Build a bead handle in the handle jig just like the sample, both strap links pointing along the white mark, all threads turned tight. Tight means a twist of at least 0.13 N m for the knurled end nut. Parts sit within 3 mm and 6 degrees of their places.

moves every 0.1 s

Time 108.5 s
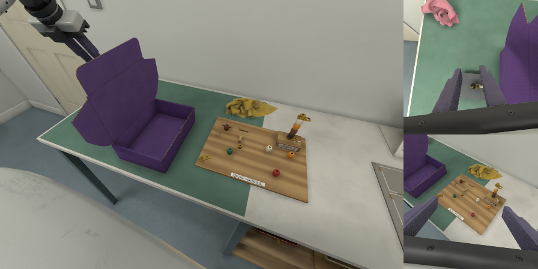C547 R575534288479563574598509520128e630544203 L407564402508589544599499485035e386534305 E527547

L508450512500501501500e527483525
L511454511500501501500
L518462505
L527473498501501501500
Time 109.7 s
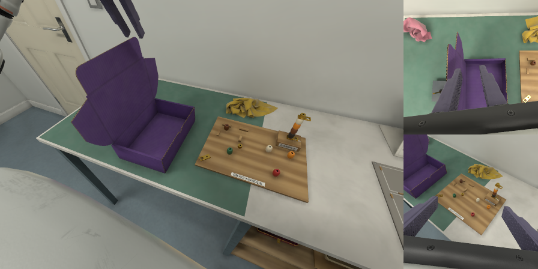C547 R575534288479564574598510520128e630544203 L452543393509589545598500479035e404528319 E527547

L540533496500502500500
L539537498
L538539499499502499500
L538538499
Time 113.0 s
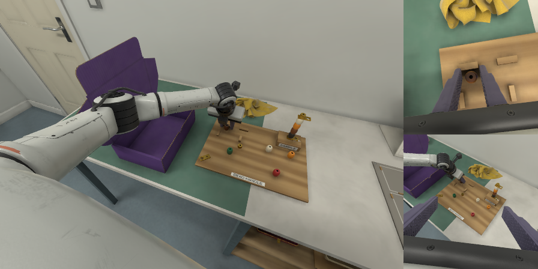C547 R575534288479564574598510520128e630544203 L529634389517589542593500463035e452563327 E527547

L500500500
hold
L500500500500500500465
hold
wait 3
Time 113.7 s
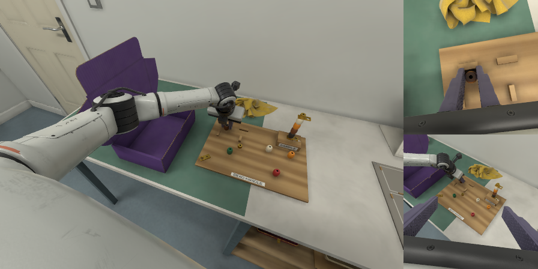C547 R575534288479563574598510520128e630544203 L529634389517589542593500462022e452563327 E527547

hold
L500499500
L500494500
L499487500
L495477500
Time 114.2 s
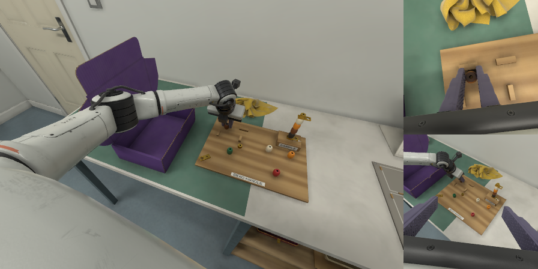C547 R575534288479563574598510520128e630544203 L529631389517589542593500462022e451562327 E527547

L489468500500499500500
L481462501
L474459501
L469458502500499501500
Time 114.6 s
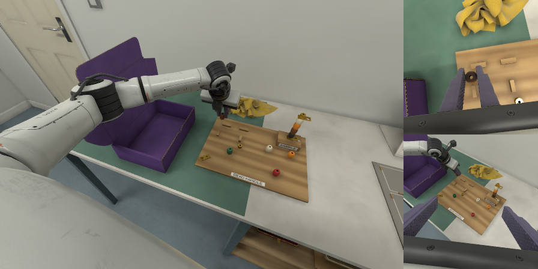C547 R575534288479563574598510520128e630544203 L522615390517589543593500463022e442555329 E527547

L466459502499498501500
L464460502499498500500
L464460502
L465460501500499500500
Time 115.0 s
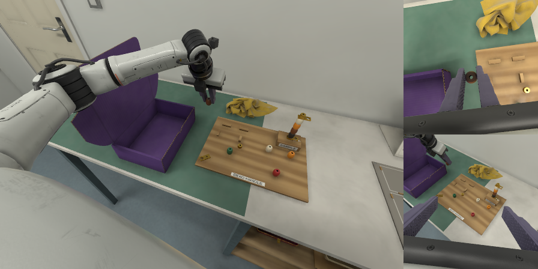C547 R575534288479563574598510520128e630544203 L506597390516589543594500465022e428548329 E527547

L465459501500498501500
L465459502
L465460502499499500500
L464460502499498500500e480480494
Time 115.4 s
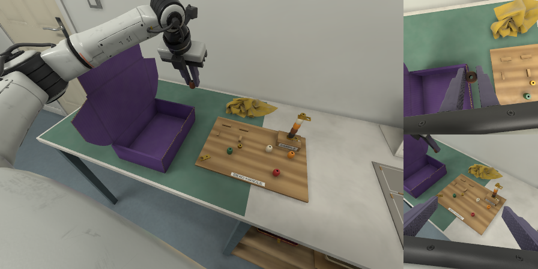C547 R575534288479563574598510520128e630544203 L491579391515589543594500467022e417541326 E527547

L465459502
L465459502500499501500
L465460502500498500500
L464460502
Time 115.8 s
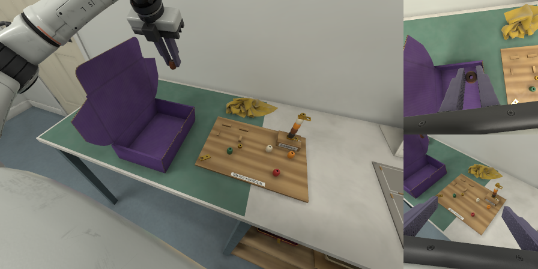C547 R575534288479563574598510520128e630544203 L475561392514589544595500469022e410533323 E527547

L465459502
L465459502500498501500
L465461502
L464464503500498501500
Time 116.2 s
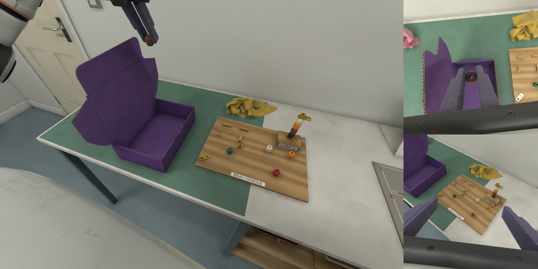C547 R575534288479563574598510520128e630544203 L460543392513589544596500471022e406527321 E527547

L462468505
L458476510500498500500
L455485513
L455496515
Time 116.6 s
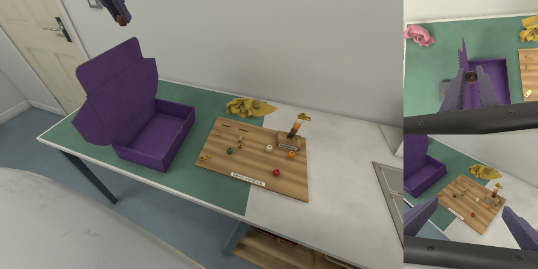C547 R575534288479563574598510520128e630544203 L441532396513589543596499473022e404522319 E527547

L456506515501498501500
L461518511
L467530505500498500500
L473539499500498500500
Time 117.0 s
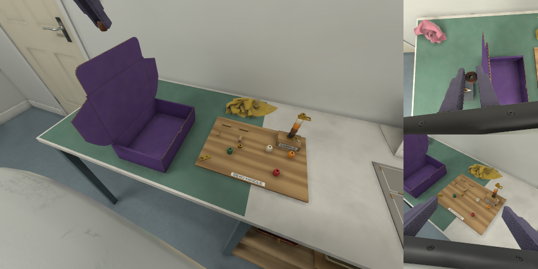C547 R575534288479563574598510520128e630544203 L424539400511589544597500475022e398526315 E527547

L477545495
L479548494500499500500
L480549494
L480549493500499500500
